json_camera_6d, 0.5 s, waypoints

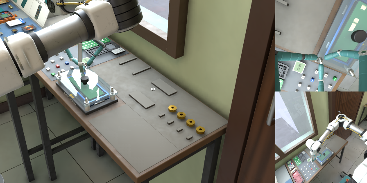R -200 -75 1389, -1 81 59, -86 30 -42, 22, tips 0 -18 167, 15 8 167, -15 9 167. Base. Camera 782, 1 -81 -59
{"arm": {"position": [-0.200, -0.075, 1.389], "rotation": [0.511, 0.512, -0.690, -0.859, 0.298, -0.416], "gripper": 0.022, "thumb": [0.000, -0.018, 0.167], "index": [0.015, 0.008, 0.167], "middle": [-0.015, 0.009, 0.167]}, "base": [0.000, 0.000, 0.000]}

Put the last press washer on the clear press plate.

{"arm": {"position": [-0.178, -0.101, 1.362], "rotation": [0.440, 0.536, -0.720, -0.898, 0.255, -0.359], "gripper": 0.021, "thumb": [0.000, -0.018, 0.167], "index": [0.015, 0.008, 0.167], "middle": [-0.015, 0.008, 0.168]}, "base": [0.000, 0.000, 0.000]}
